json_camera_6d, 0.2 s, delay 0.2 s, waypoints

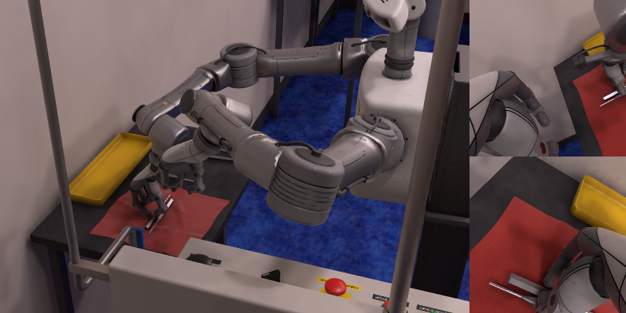R -208 149 1721, 24 92 32, -87 6 49, 1, tips 18 39 123, 19 64 124, 7 48 68, -11 46 61. L -116 76 1466, -1 85 53, 98 11 -16, 10, tips 17 -32 122, 18 -70 124, 7 -47 80, -11 -43 71. Base. Camera 1067, 1 -84 -54
{"right": {"position": [-0.208, 0.149, 1.721], "rotation": [-0.434, 0.390, -0.812, -0.869, 0.055, 0.491], "gripper": 0.001, "thumb": [0.018, 0.039, 0.123], "index": [0.019, 0.064, 0.124], "middle": [0.007, 0.048, 0.068], "ring": [-0.011, 0.046, 0.061]}, "left": {"position": [-0.116, 0.076, 1.466], "rotation": [0.190, -0.523, 0.831, 0.982, 0.106, -0.158], "gripper": 0.010, "thumb": [0.017, -0.032, 0.122], "index": [0.018, -0.070, 0.124], "middle": [0.007, -0.047, 0.080], "ring": [-0.011, -0.043, 0.071]}, "base": [0.000, 0.000, 0.000]}

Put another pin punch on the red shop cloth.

{"right": {"position": [-0.208, 0.149, 1.721], "rotation": [-0.435, 0.391, -0.812, -0.869, 0.055, 0.492], "gripper": 0.006, "thumb": [0.017, 0.034, 0.123], "index": [0.018, 0.067, 0.124], "middle": [0.007, 0.046, 0.076], "ring": [-0.011, 0.045, 0.067]}, "left": {"position": [-0.116, 0.075, 1.467], "rotation": [0.190, -0.523, 0.831, 0.982, 0.106, -0.158], "gripper": 0.011, "thumb": [0.017, -0.032, 0.123], "index": [0.018, -0.070, 0.124], "middle": [0.006, -0.047, 0.079], "ring": [-0.011, -0.043, 0.071]}, "base": [0.000, 0.000, 0.000]}
